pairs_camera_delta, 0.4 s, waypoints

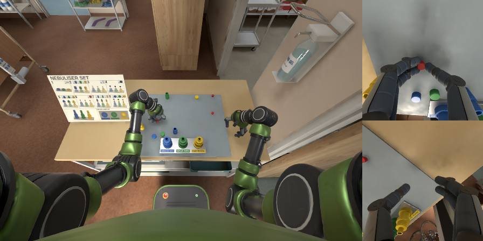R 288 51 805, 0 49 87, 70 63 -35, 51, tips 0 -35 145, 12 33 146, -12 33 147. L -151 -1 925, -3 49 87, 100 6 0, 8, tips 0 13 144, 12 -12 146, -12 -12 146. Base. Head 0 60. Camera 1652, 0 -50 -87

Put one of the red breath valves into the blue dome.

R: position x=+0 y=+0 z=+0 grip=+1 thumb thumb_x=+0 thumb_y=+0 thumb_z=+0 index index_x=+0 index_y=+0 index_z=+0 middle middle_x=+0 middle_y=+0 middle_z=+0 | L: position x=+10 y=-13 z=-63 rotation rx=-0.1 ry=-1.0 rz=-1.2 grip=-8 thumb thumb_x=+0 thumb_y=-5 thumb_z=-2 index index_x=+0 index_y=+5 index_z=-2 middle middle_x=+0 middle_y=+5 middle_z=-2 | base forward=+0 left=+0 turn_left=+0.0 | head pan=-0.1 tilt=+0.0
